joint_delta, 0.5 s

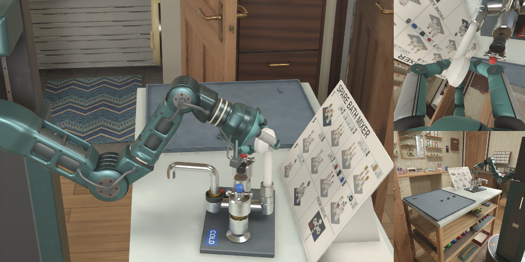R joints -87 49 99 -6 -86 -118, 50 633 226, -45 60 -66, -77 -64 -6, 32, tips 0 -29 153, 19 11 151, -20 11 151. Torso joints 556. Base. Camera 1314 412 956, -87 5 -48, 6 100 -1

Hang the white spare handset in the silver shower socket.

R581542389760544328485t500510497i499494499m502493499 B500500500
